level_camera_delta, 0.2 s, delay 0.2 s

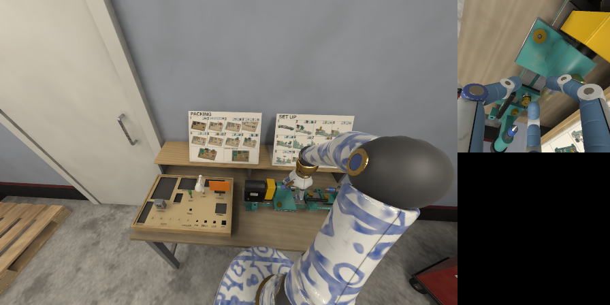R 312 610 412, 12 99 11, 5 -12 99, 38, tips 0 -27 147, 24 14 147, -24 14 147. Base. Head 4 42. Camera 811, 0 67 74, 100 0 0

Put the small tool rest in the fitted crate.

R596509495503500496501i500500500m500500500 B500500500
